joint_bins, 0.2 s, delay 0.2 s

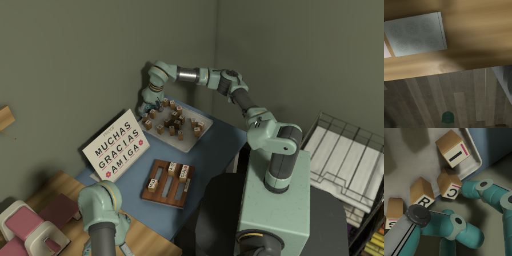R joints 73 63 -62 84 -134 102 160, 569 -465 66, 30 3 -95, 95 10 30, 35, tips 0 27 106, 21 13 146, -21 12 146. L joints 126 46 -100 111 -102 120 -67, 411 226 248, 0 0 -100, 0 -100 0, 142, tips 0 82 147, 71 -41 147, -71 -41 147. Torso joints 255. Base. Camera 119 580 1161, 16 -66 -73, -97 -23 0

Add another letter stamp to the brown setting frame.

128 128 128 129 128 128 129 63 128 128 128 128 128 128 128 128 128 128 128 128 128 128 128 128 255 128 128 128 128 128 128 128 128 128 128 128 128 128
